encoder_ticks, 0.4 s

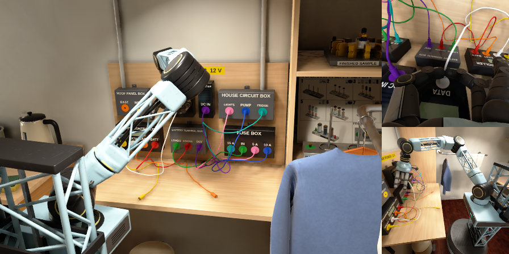R joints 59 49 88 98 -60 70 -62, 760 -60 288, 29 -1 -96, -19 98 -7, 0, tips 0 -13 158, 30 111 167, 0 7 161, -30 114 165. Torso joints 461. Base. Camera -754 -720 836, 87 34 -35, 35 -94 -5
2721,2604,3054,3169,1360,2849,1337,0,0,-13,158,30,111,167,0,7,161,-30,114,165,461,0,0,2048

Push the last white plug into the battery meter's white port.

2709,2607,3048,3155,1357,2850,1333,0,0,-9,155,30,116,164,0,-1,156,-30,115,164,461,0,0,2048
